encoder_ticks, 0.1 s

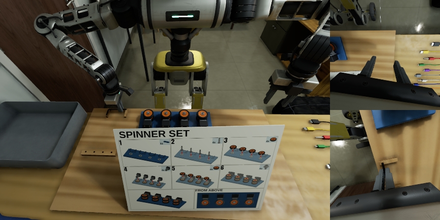R joints 60 81 -95 136 60 -70 -30, 253 -288 33, 1 1 -100, 100 1 1, 5. L joints 118 88 -122 128 -91 86 26, 313 349 160, 0 0 -100, 23 97 0, 50. Torso joints 409. Base. Camera 701 -24 593, -62 -6 -78, -5 100 -4
2733,2973,962,3599,2732,1257,1710,5,3390,3046,663,3503,1009,3031,2349,50,409,0,0,2048

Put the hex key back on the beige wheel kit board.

2727,2969,958,3593,2724,1262,1713,0,3390,3046,663,3503,1009,3031,2349,50,409,0,0,2048
